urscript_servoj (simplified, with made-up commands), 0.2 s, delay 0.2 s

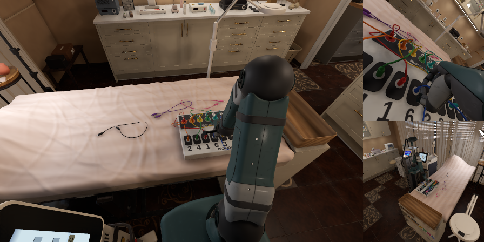R joints 20 30 133 -20 0, 494 -141 74, 0 0 -100, 94 -34 0, 0, tips 17 37 106, 19 54 108, 6 46 62. Torso joints 620. Base. Head -12 49. Camera 14 157 798, 64 -14 -75, -21 -98 0
servoj([0.3467, 0.5198, 2.3177, -0.3447, -0.0008])
rq_move(255)
set_thumb([0.017, 0.037, 0.106])
set_index([0.019, 0.054, 0.108])
set_middle([0.006, 0.046, 0.062])
set_torso([0.620])
set_base([0.000, 0.000, 0.0000])
set_head([-0.2141, 0.8543])

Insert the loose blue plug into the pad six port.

servoj([0.3488, 0.5240, 2.3166, -0.3489, -0.0025])
rq_move(232)
set_thumb([0.017, 0.027, 0.106])
set_index([0.017, 0.068, 0.108])
set_middle([0.006, 0.044, 0.073])
set_base([0.000, 0.000, -0.0001])
